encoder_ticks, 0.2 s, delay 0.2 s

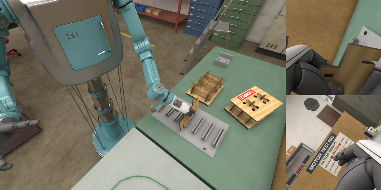R joints -34 24 13 122 22 6 102, 382 -329 1227, 76 63 16, 65 -76 -4, 96, tips 15 -12 123, 21 106 124, 4 106 125. L joints 21 11 -37 66 -44 -62 59, 530 277 962, 19 54 -82, -93 -17 -33, 2, tips 15 -38 124, 21 -54 125, 4 -55 125. Torso joints 553. Base. Camera 720 -162 1587, -53 40 -74, 62 78 -2
1656,2318,2199,3440,2301,2121,3210,96,15,-12,123,21,106,124,4,106,125,2289,2178,1626,2800,1545,1344,2715,2,15,-38,124,21,-54,125,4,-55,125,553,0,0,2048

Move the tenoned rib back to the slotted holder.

1655,2318,2199,3440,2301,2121,3210,96,15,-12,123,21,106,124,4,106,125,2315,2172,1646,2791,1629,1331,2620,0,16,-47,121,21,-48,123,4,-52,124,553,0,0,2048
